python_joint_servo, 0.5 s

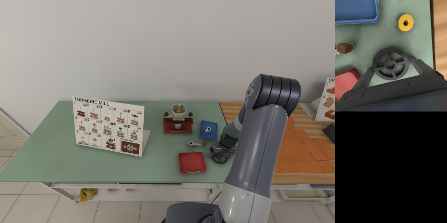R joints 13 53 100 0 26 -19, 447 -91 12, 0 0 -100, 10 -100 0, 104. Torso joints 573. Base. Camera 22 162 781, 70 7 -71, 11 -99 0
arm.servo_j([0.231, 0.930, 1.752, 0.001, 0.458, -0.331])
arm.gripper.move(0.104)
torso.move(0.573)
base.move(0.000, 0.000, 0.000)

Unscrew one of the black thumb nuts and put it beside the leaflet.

arm.servo_j([0.207, 0.851, 1.747, -0.017, 0.539, -0.170])
